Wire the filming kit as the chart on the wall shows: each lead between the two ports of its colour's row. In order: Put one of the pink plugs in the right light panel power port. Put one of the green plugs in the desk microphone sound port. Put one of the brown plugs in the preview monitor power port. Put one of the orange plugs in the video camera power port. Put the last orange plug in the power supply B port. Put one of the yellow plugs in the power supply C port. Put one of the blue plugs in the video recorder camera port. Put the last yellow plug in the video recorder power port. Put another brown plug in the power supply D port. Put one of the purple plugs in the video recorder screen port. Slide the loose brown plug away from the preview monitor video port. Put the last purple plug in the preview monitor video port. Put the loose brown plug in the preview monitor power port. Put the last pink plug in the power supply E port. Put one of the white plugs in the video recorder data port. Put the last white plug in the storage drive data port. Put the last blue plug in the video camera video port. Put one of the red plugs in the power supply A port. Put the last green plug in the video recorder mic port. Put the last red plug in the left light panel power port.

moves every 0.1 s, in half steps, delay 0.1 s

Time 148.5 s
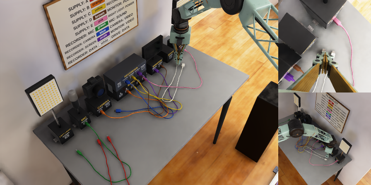C548 R550781569500600500598500483002e592627484

R500500500
hold
hold
hold
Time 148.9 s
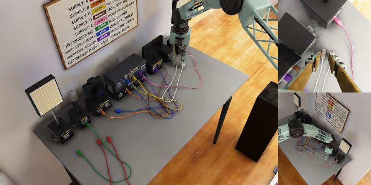C548 R550782569500600500598500483033e592628484

hold
R497500497506500500500
R491500495513500498500
R488498492517500496500
R488498492517502496500
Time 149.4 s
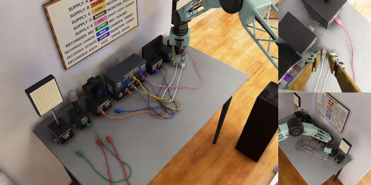C548 R549782569501600506598500483033e591625482

R490498494517502496500
R490502494515500497500
R491510495
R497514497
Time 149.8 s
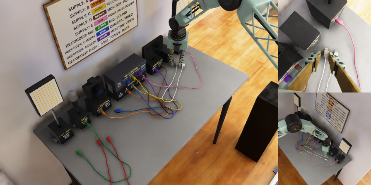C548 R547782567503599517598500482033e587619478

R500514500
hold
hold
R502500501500500500467
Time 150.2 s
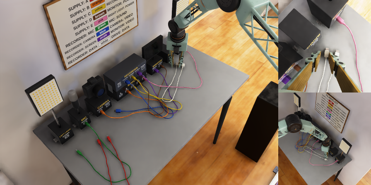C548 R547784567503599517598500482033e586620478

hold
hold
hold
hold
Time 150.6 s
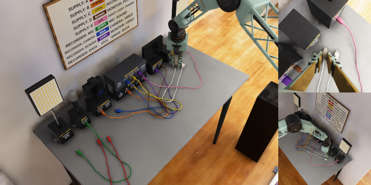C548 R547784567503599517598500482017e586620478

hold
hold
hold
R496482486
R491466471500498500500
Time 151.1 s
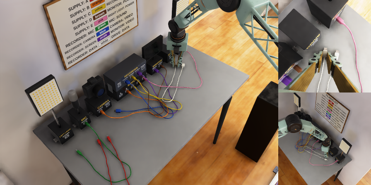C548 R547784567503599517598500482017e586620478

R480456459500490500500
R469462456498480499500
R459468452497472497500
R452472454498468499500
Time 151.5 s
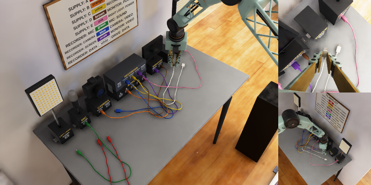C548 R541775558501598518600500493017e585610472

R451478456497468500500
R451476453497466500500
R451474453497466500500
R451476453497466500500
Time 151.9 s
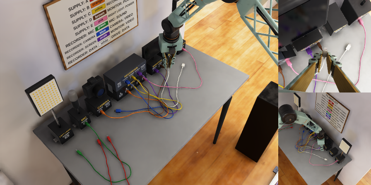C548 R529769547497598518598499522017e579602463

R452476454497466500500
R452474454497466500500
R451476453497466500500
R451478453499466502500
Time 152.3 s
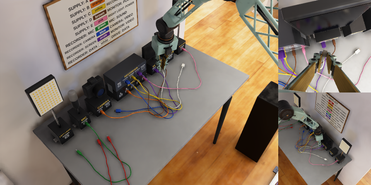C548 R520764538493598517590499544017e576598458

R451474453499466502500
R452474454497468500500
R456482462497470500500
R462484473496472502500
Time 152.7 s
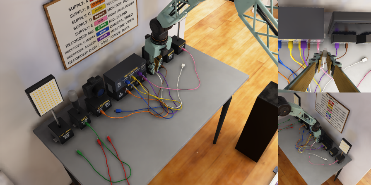C548 R509759527490598514576498565017e572593452

R467488490497482503500
R469492503
R480498504
R495500503500500500500
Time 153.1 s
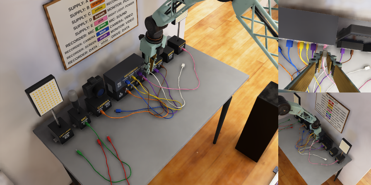C548 R502757526488599512568500573017e569594450

hold
R501500498
hold
hold
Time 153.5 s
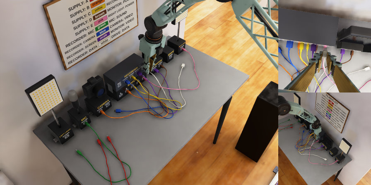C548 R502757526488598512568500573017e570594450

hold
R498498499
hold
hold
hold
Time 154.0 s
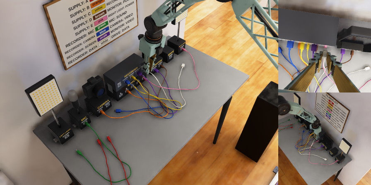C548 R502757525488599512568500573017e569594450

R496500505
R494502508
R491502511
R491502511
R494500508
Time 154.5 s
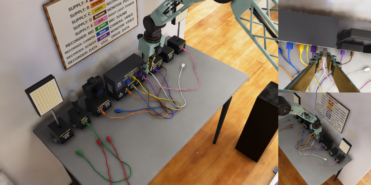C548 R500757527488599512568500573017e569595450

hold
hold
R492500506
R487500512
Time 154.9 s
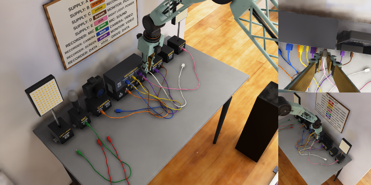C548 R500757527488599512568500573017e569596451

R486500514
R486502514
hold
hold
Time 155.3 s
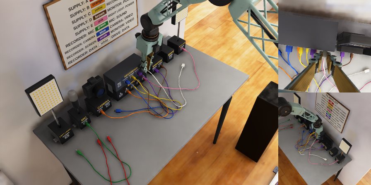C548 R499757529489599510568500573017e568598451

R495500506
R499500502
R500500500
R501500498
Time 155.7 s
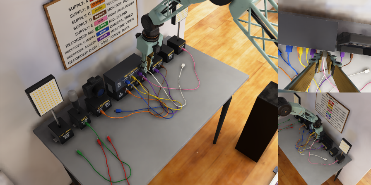C548 R499757529488598512568500573017e568596451

hold
hold
R501500498500500500516
hold
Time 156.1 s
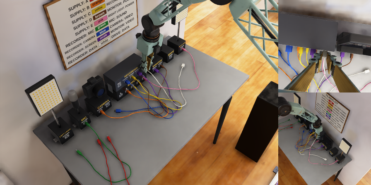C548 R499757529488598512568500573017e568597451

hold
hold
hold
hold
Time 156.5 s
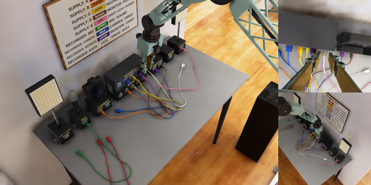C548 R499757528488599512568500573033e568597451

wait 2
R507478498
R514458496500502500500
R530458505500512500500
R547484519500522500500
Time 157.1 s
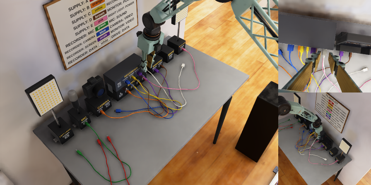C548 R500752528488598512569500573033e570593449

R558510534500530500500
R564522539498536499500
R562532542498536499500
R563532543500536500500
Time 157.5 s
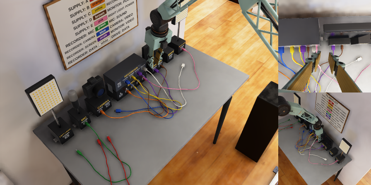C548 R512752534490598514583500556033e576591452

R564530542501536498500
R563528540501536498500
R563530540501536498500
R564530542501536498500
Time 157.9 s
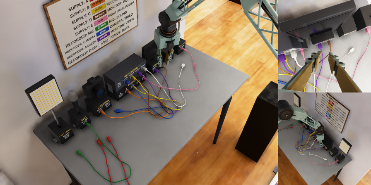C548 R526759543494599516595501531033e581595459

R563530540501534498500
R563530540501534498500
R564530542501536498500
R563532540503536497500
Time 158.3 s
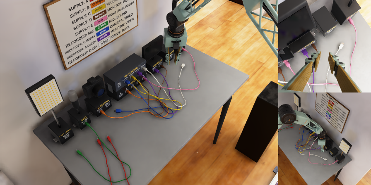C548 R540766552498599516600501504033e586600467

R561528539503534497500
R555526537501532498500
R544522529501524498500
R528514519503516500500
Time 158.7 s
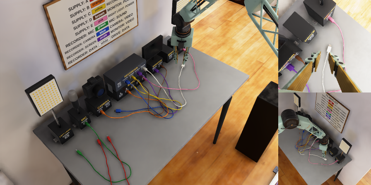C548 R554772561504599516597500478033e591606473

R513504509
R506502502501502498500
hold
R498500499501500498500
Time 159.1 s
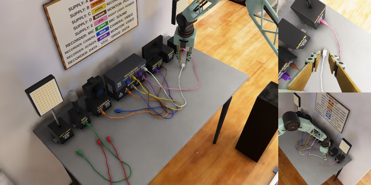C548 R558774564505599516596500470033e593608475

hold
hold
R498520499500504500500
R495542496500508500500
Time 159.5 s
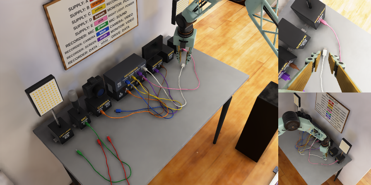C548 R558774564505599516596500470033e592608475

R497550500
R500538503
R502522504
hold
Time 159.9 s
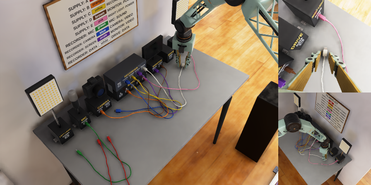C548 R557783563506599516594499467033e590615478

hold
R500498500500500500467
hold
hold
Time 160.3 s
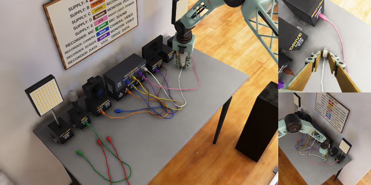C548 R557784564506599516594500467033e590616478

hold
hold
hold
hold
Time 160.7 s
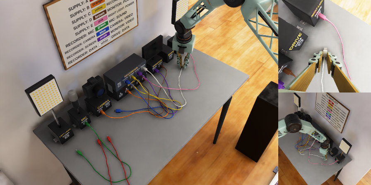C548 R557784564506599516594500467017e590616478

hold
R497478503
R495460506500498500500
R493466505500486500500
R493488505500474500500
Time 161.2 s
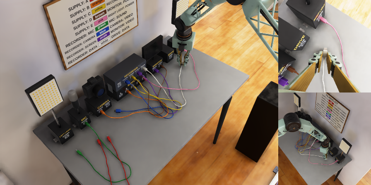C548 R556778565505598517595500469017e591613477

R495498506500468500500
R495496506500468500500
R495498506500468500500
R495498506499466502500
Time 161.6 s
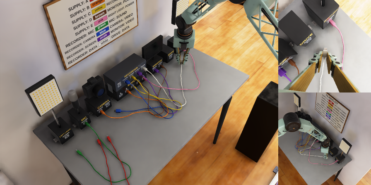C548 R555778566502598517600499496017e592611477

R493496505500466503500
R492498506500466503500
R491500508500466500500
R494500508500466500500
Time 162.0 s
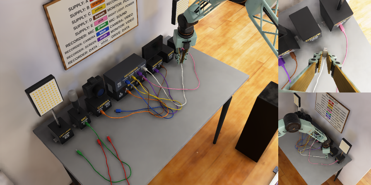C548 R554777567497598517598500519017e594611477

R492500506500466500500
R492500506500468503500
R492500506499468502500
R494500508500466500500
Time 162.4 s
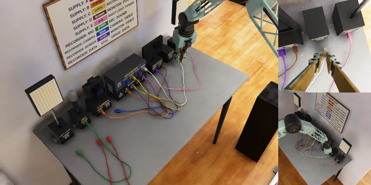C548 R552777569493599516590500544017e595612479

R494500508502466501500
R495502506500466503500
R495502506499470502500
R492500506500474500500
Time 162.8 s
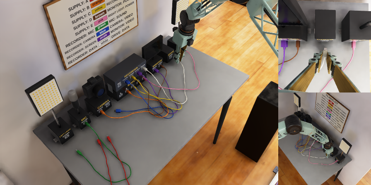C548 R550777570489599513575500566017e597614480

R484498515500484500500
R478498520
R483502514
hold
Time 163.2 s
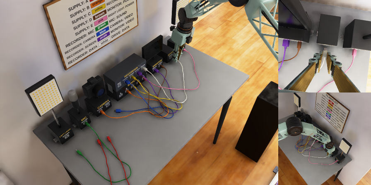C548 R547777573488599511568500573017e596618482

hold
hold
R499500504
R495500509
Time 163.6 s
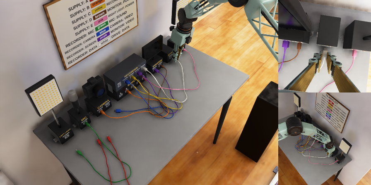C548 R547777574488599512569500573017e596618482

R491502511
R488502511
hold
R496500505
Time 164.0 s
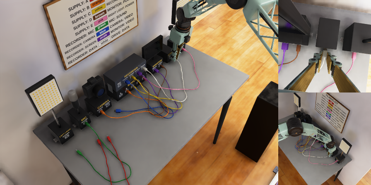C548 R545777576488599511569500573017e595621483

hold
hold
R492500509
R487500512
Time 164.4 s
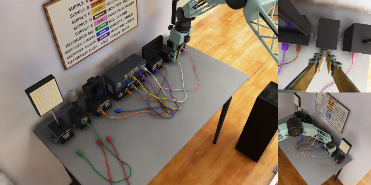C548 R545777576488599511569500573017e595621483

R486500514
R487500512
R491500511
hold
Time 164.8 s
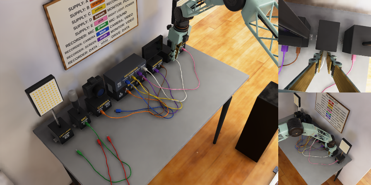C548 R544777577489599510569500573017e594623483

R496500507
R500500503504500501500
R502500501
R501500498
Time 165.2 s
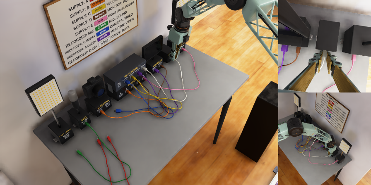C548 R544777577488599512568499573017e594622483

hold
hold
R501500498500500500516
hold
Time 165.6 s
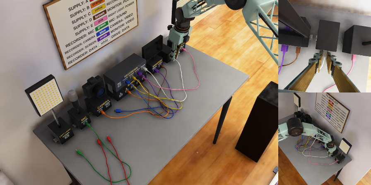C548 R544777577488598512568499573017e594621483

hold
hold
hold
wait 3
R501476498
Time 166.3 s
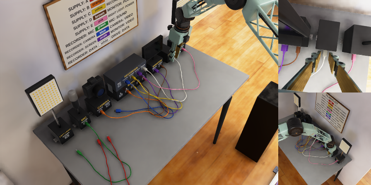C548 R544777577488599512568499573033e594621483

R505450497
R507420495
R503410490500500500503
R488416471498496499500
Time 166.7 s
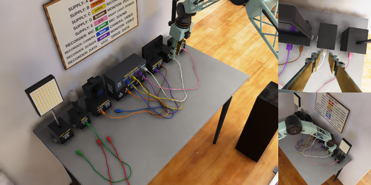C548 R545768576488598513568499573033e596614480

R470434446497490500500
R452468430498486499500
R441490418498486499500
R433500415497484497500
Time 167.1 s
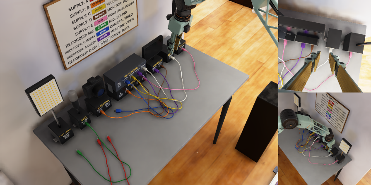C548 R539753566486598512564499577036e594600471

R436502414496484499500
R438498416497484500500
R439500414497484500500
R436500414497484500500
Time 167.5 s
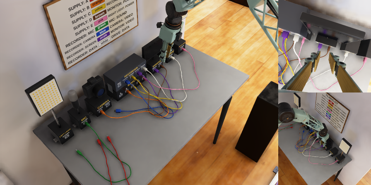C548 R523753544486598511553498585036e584592460

R438498416497484500500
R438498416497482500500
R436502414497484500500
R438500416497484500500
